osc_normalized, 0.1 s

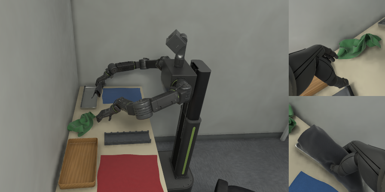R 588 -353 127, 5 10 -99, 100 0 5, 10, tips 14 30 103, 18 53 105, 3 52 105, -11 50 102, -24 49 92. L 550 79 122, 14 -16 -98, -99 0 -14, 60, tips 13 -3 104, 18 -76 106, 3 -76 105, -10 -76 102, -24 -77 91. Base. Camera 513 1297 1069, -16 -84 -52, -99 14 7

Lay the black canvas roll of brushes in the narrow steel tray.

[-0.007, 0.001, -0.007, -0.003, 0.037, 0.000, 1.00, 0.000, 0.000, 0.000, 0.000, 0.000, 0.000, 0.000, 0.000, 0.000, 0.000, 0.000, 0.000, 0.000, 0.000, 0.000, -0.009, -0.030, 0.000, -0.007, -0.003, -0.007, -0.49, 0.000, 0.000, 0.000, 0.000, 0.000, 0.000, 0.000, 0.000, 0.000, 0.000, 0.000, 0.000, 0.000, 0.000, 0.000, 0.000, 0.000, 0.000]
